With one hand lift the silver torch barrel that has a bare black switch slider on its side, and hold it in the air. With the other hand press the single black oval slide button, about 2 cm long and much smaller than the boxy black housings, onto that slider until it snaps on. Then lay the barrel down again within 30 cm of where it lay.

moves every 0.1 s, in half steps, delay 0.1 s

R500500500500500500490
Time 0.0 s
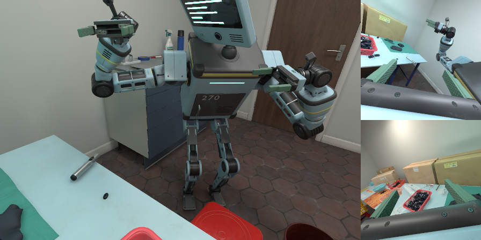C527 R447509394495508400400506505110e412568472 L572543422401507485483477596110e654607457

R495516503502500500500
R489540507506502501483
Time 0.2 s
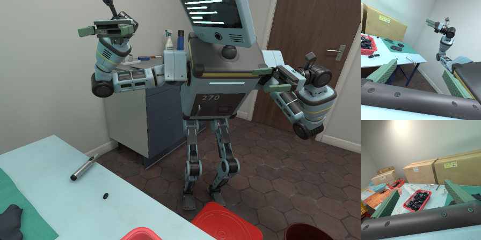C527 R447509394495508400400506505101e412568472 L572543422401507485483477596110e654607457

R483568510510502499500
R476588515516502500490
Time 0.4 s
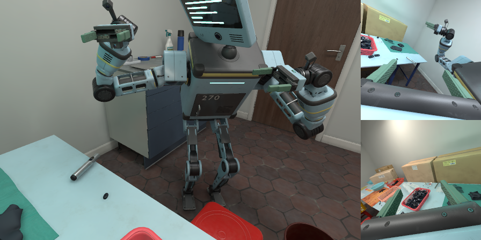C527 R446515395494510401400505506091e413572470 L572543422401507485483477596110e654607457

R471598520518504500500
R470602524520504499490
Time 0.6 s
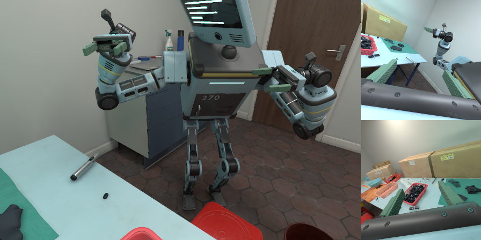C527 R443525397494516402400505507081e416582469 L572543422401507485483477596110e654607457

R472600524522504499500e524570528
R472600524524504499491e510552558
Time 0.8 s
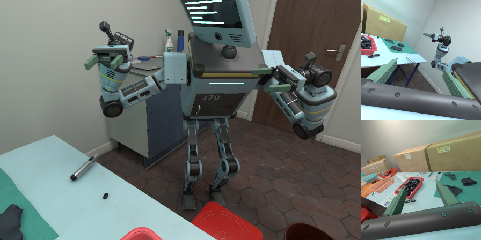C527 R440536400492524403401505509071e419592470 L572543422401507484483477596110e654607457

R470600524524506499500e506544572
R470600526524506499490e508538574
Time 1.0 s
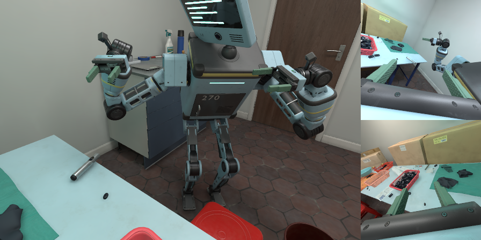C527 R437547403491532406401504511062e421599475 L572543422401507485483477596110e654607457

R470600524526506500500e508530578
R472600524526504500494e512524574
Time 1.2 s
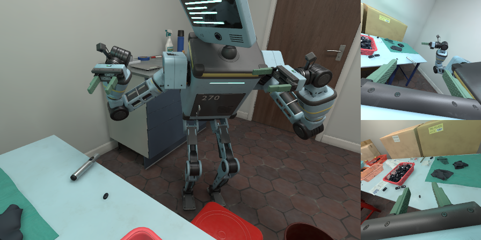C527 R434558406489541409401504514052e422603484 L572543422401507485483477596110e654607457

R473600523527504498500e512520574
R471602520529506496500e511514570
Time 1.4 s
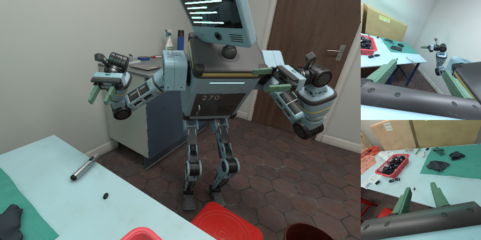C527 R431569408488549414401503515045e423606492 L572543422401507485483477596110e654607457

R471602518529506498500
R474602515527506498500
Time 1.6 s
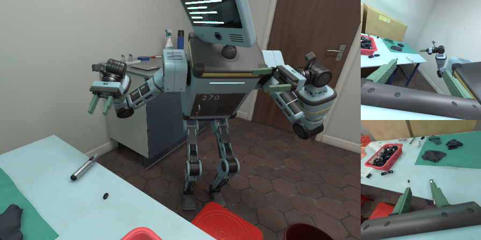C527 R427579410487558420402502518045e425608500 L572543422401507485483477596110e654607457

R475602509527506498500e501492551
R475602503527504496500e496486544
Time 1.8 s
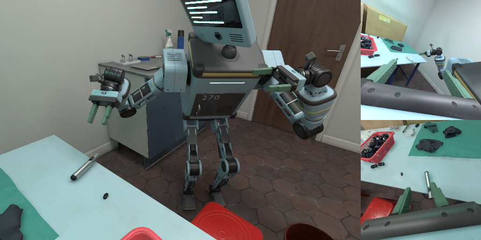C527 R425591412486566426402501520045e427610505 L572543422401507484483477596110e654607457

R480594497523504497500
R485584490519504496500
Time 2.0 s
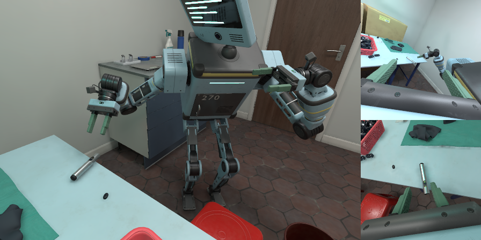C527 R422602412486573433402501522045e426608510 L572543422401507484483477596110e654607457

R489566488514502498500
R494544487
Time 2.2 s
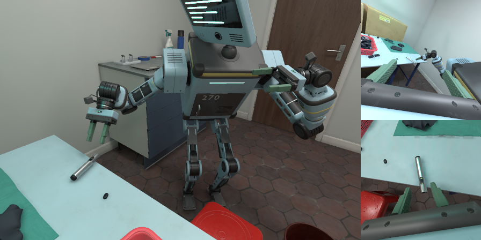C527 R421609411486577437403500523045e426608511 L572543422401507484483477596110e654607457

R497526492502500500500e495492503
Re493492505
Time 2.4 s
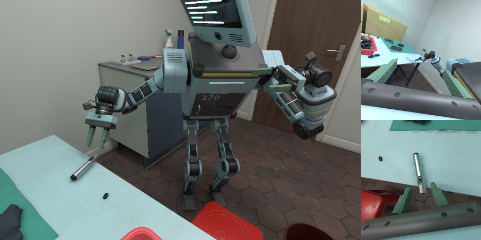C527 R420614410486578440403500523045e426607511 L572543422401507484483477596110e654607457

hold
R500498500
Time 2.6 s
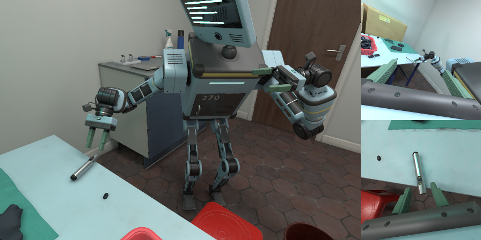C527 R420615409486579440403500523045e425606511 L572543422401507484483477596110e654607457

hold
R501510496
R499524490e498494502
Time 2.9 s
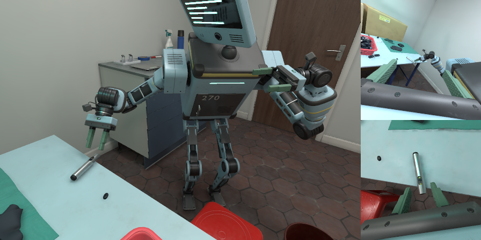C527 R420615409486579440403500523045e425606511 L572543422401507484483477596110e654607457

R500532488e491484509
R499532490e493486509
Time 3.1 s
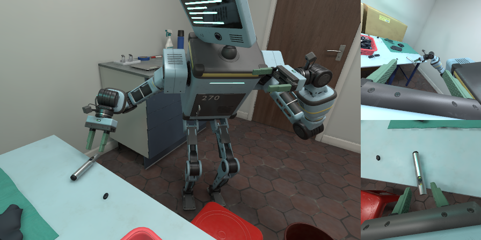C527 R420617408486579440403500523045e425606512 L572543422401507484483477596110e654607457

R501528494e499496506
R500522498500500500490
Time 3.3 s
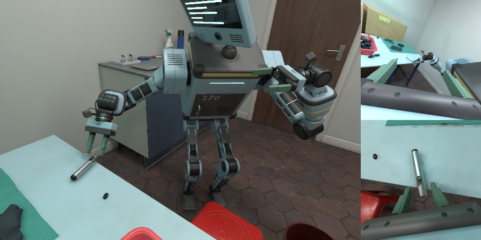C527 R420621407486579440403500523045e424604513 L572543422401507484483477596110e654607457

R500516500
R500510500
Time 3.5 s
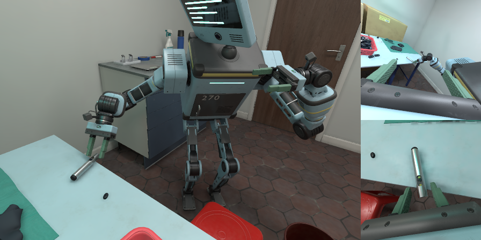C527 R420623407486579440403500523040e425605513 L572543422401507484483477596110e654607457

hold
hold
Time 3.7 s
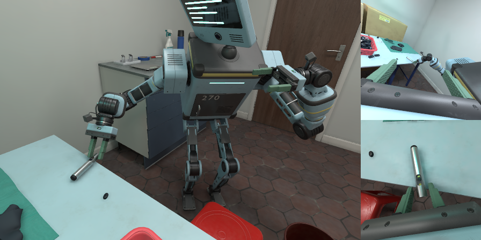C527 R420625407486579440403500523035e425605513 L572543422401507484483477596110e654607457

R500500500500500500464
hold
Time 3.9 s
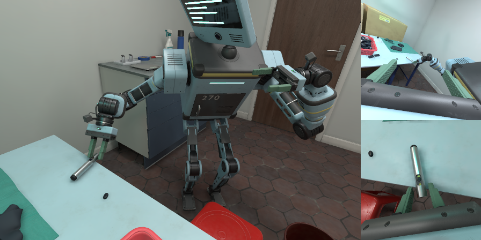C527 R420625407486579440403500523035e425605513 L572543422401507484483477596110e654607457

hold
hold
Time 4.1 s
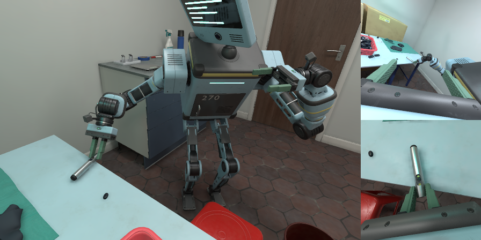C527 R420625407486579440403500523023e425605513 L572543422401507484483477596110e654607457

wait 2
R508474501500498500500 L493514493499504496492
R518448502500494500500 L488526486499510492484
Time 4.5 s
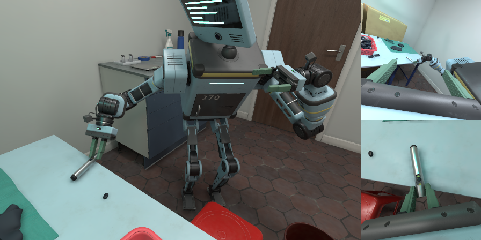C527 R420625407486579440403500523022e425605513 L572543422401507484483477596110e654607457

R544436506500484500500 L482534481497516490500
R569434510500472500500e487484488 L481540477496518487492
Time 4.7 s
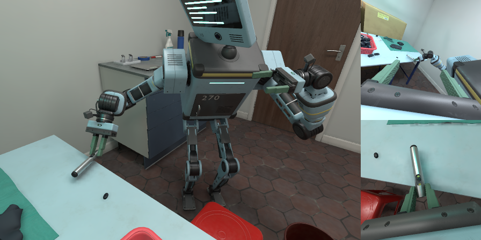C527 R422619407487579440402500521022e423603512 L570546421401510488486478597094e653607456

R587440510500464500500e488488482 L481540475496520485500
R596452507500464500500e485482478 L483536477496520485491
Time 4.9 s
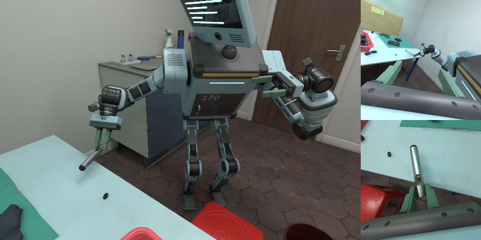C527 R429612408493579439401500511022e422601511 L568550418401515494492480598086e651607455

R599462499500464500500e480476469 L483534477496518485500
R600468493500462498500 L485534478494518485492
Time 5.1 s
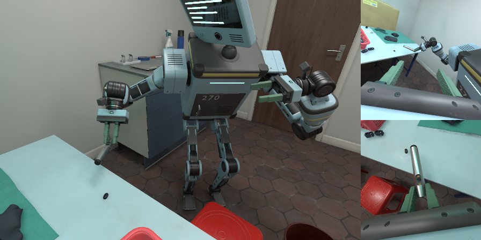C527 R439607409501579438400500498022e420599509 L566554416402520502498482598077e649605452

R601474486500462498500 L485534480494518485500
R604476478498464500500 L485532480494520485492
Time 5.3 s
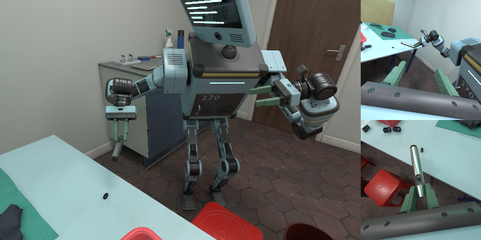C527 R450603408510579439401500484022e418596505 L564558413404526508504484599069e647603450

R604480476498466500500 L487530480494520485500
R604486476500468498500 L487530480492518487492
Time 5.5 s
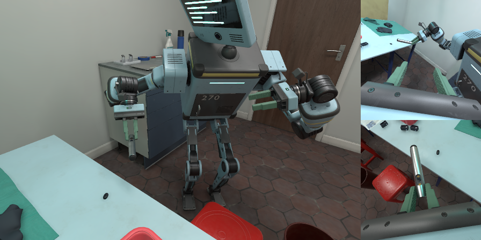C527 R461601406518579441404500471022e415591498 L563562411406531515511486598061e645601447

R606488476500470498500 L486530482492518487500
R606488480498472500500 L486530484492518487493
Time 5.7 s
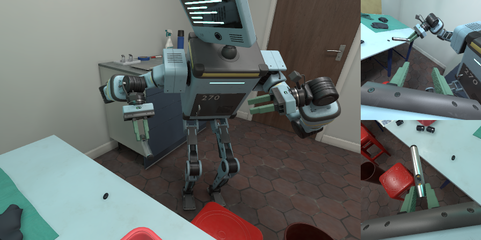C527 R472599404525579444409500460022e412582490 L561565409409536520517488598053e643598445

R597490487498476500500 L488526484491516489500
R588494492500480498500 L490524486491516489500
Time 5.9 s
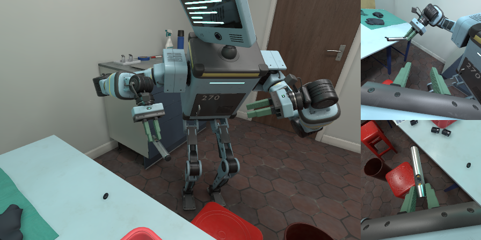C527 R484598401530579446413499450022e410568481 L560568407413542526524490597046e641596443

R589494496500480498500e532360426 L489526488491516489500
R599494501500478498500e554378417 L486528486491518489500
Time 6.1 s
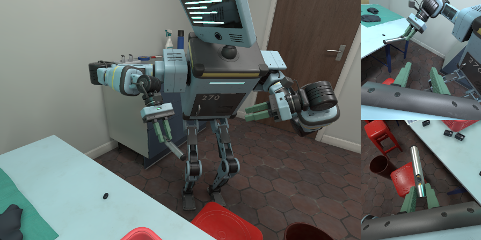C527 R493598401534579449417500444022e411551473 L558571406416546530529492595046e638594441

R608496507500476498500e564398414 L486530486491518489500
R609496513498474498500e572418417 L486528488489518488500
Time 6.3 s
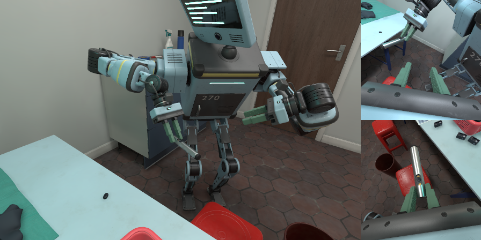C527 R503597401538579452422500438022e416538464 L557574404420550534535493593046e636592439

R608496521498474498500e573440423 L485532492487518488500e488472486
R605496527500474498500e574458429 L483532494487518490500e490470486
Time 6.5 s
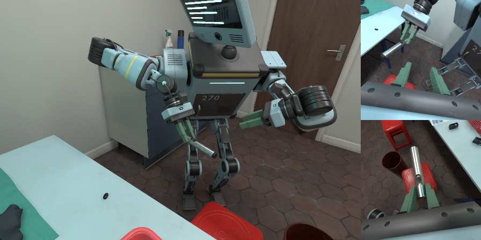C527 R515597402542579456428500431022e424528454 L555577403425555537542495591046e633589437

R599498526500476498500e569476435 L485532494489518490500
R590498520498478498500e568482443 L484530498491516493500
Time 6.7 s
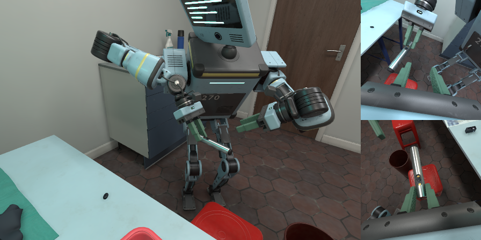C527 R526597405546579460435500424022e432523447 L554581402430560540548498588046e632586436

R573498510498484498500e559486456 L484526502493512495500e493486495
R553498499500492498500e545490468 L487522504495506495500e505488497
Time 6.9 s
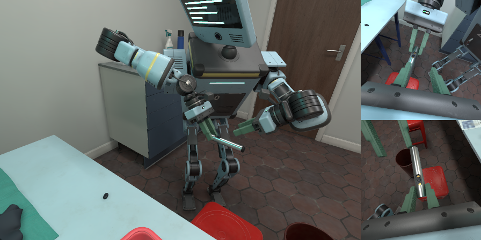C527 R536597407550579464441500419022e440521440 L552584402435563542553499585046e629585435

R531498494e527496481 L492516503e506496499
L495508503500500500500
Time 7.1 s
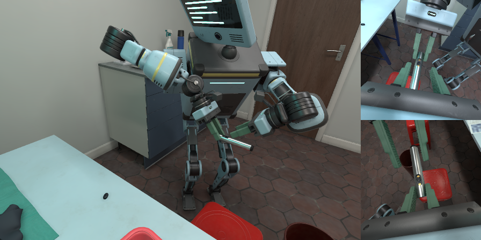C527 R541597408551579465444500417022e445519436 L551586402437565543556500583046e630583434

R502498498
hold
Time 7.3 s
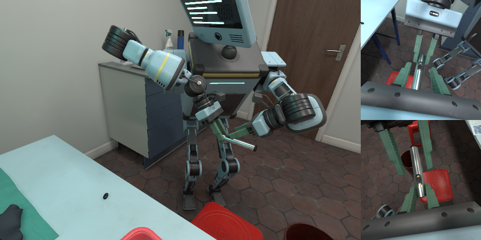C527 R544597407552579466444501417022e447519435 L550587402437565542556500583046e630583434

hold
L494510503
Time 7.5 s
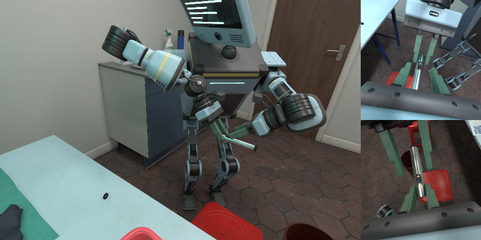C527 R544596407552579466444501417022e447519435 L550587403437565542556500583046e630583434

L487522506
L487530508
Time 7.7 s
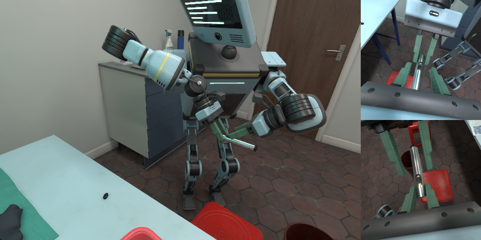C527 R544596407552579466444501417022e447519435 L550587403437565542556500583046e630584434

L491530507
L495528505
